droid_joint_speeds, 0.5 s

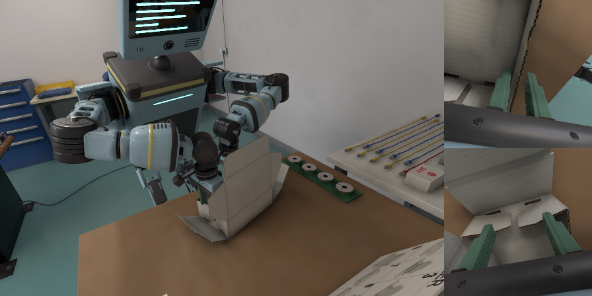R joints 123 25 -106 94 -85 76 -25, 512 -104 80, -2 0 -100, -100 -4 2, 65. L joints 118 21 -103 108 86 -78 3, 432 47 60, 0 1 -100, -100 -10 0, 20. Torso joints 392. Base. Camera 1008 -389 575, -72 51 -46, 61 79 -9

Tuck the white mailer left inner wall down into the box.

[0.00, 0.00, 0.00, 0.00, 0.00, 0.00, 0.00, 0.40, 0.19, 0.18, 0.19, 0.15, 0.24, -0.06, 0.38, 0.94, 0.000, 0.000, 0.000, 0.000]
